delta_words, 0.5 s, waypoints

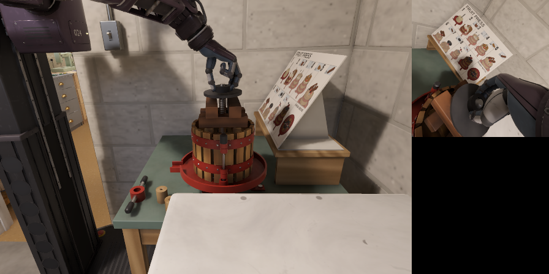R 40 107 610, 2 100 0, 98 -2 22, 30, tips 12 18 104, 20 60 105, 4 61 105, -8 36 47, -18 35 43. Base. Camera 423, -1 38 93, 100 3 0

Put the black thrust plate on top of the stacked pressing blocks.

R down 19 tipleft 1 close 15t500515497i499493499m500492498r500500500l501499500 B500500500
